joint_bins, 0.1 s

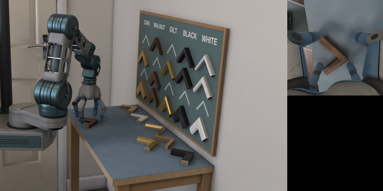R joints 39 -103 8 127 -1 45 91, 314 168 30, -1 1 -100, 90 -44 -1, 99, tips 0 -59 158, 59 0 157, 0 59 158, -58 0 158. Torso joints 461. Base. Camera 406 -1628 641, 9 96 -27, 100 -7 5

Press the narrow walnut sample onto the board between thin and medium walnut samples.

128 128 129 128 128 127 128 158 128 128 128 128 128 128 128 128 128 128 128 128 128 128 128 128
